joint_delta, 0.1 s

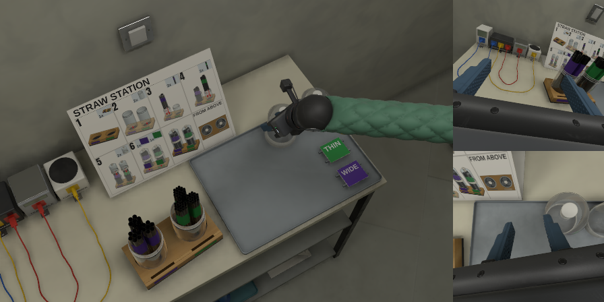R joints 115 50 -113 97 -98 55 45, 928 -300 180, 57 10 -82, 12 -99 -4, 46. L joints 36 97 -36 139 10 -33 -88, 656 419 244, 97 -19 -12, -18 -98 8, 110. Torso joints 463. Base. Camera 379 234 1407, 39 -27 -88, -59 -81 -2

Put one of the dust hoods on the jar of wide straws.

R511495471473448528588500 L500500500500500500500500 B500500500
